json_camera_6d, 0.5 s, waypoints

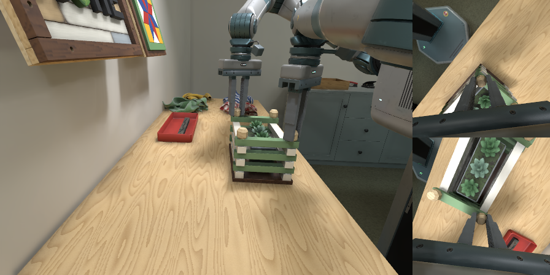R 102 -88 781, -3 93 36, -96 8 -28, 25. L 215 -9 580, -3 94 35, -69 24 -69, 27. Base. Camera 1127, 3 -94 -35
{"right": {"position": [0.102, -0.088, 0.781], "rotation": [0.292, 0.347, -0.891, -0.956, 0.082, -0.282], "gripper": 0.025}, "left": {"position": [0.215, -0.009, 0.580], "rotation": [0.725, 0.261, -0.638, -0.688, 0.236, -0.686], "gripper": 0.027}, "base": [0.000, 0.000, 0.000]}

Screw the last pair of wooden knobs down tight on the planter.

{"right": {"position": [0.102, -0.088, 0.781], "rotation": [0.288, 0.346, -0.893, -0.957, 0.079, -0.278], "gripper": 0.000}, "left": {"position": [0.215, -0.009, 0.582], "rotation": [0.218, 0.354, -0.909, -0.976, 0.052, -0.213], "gripper": 0.000}, "base": [0.000, 0.000, 0.000]}
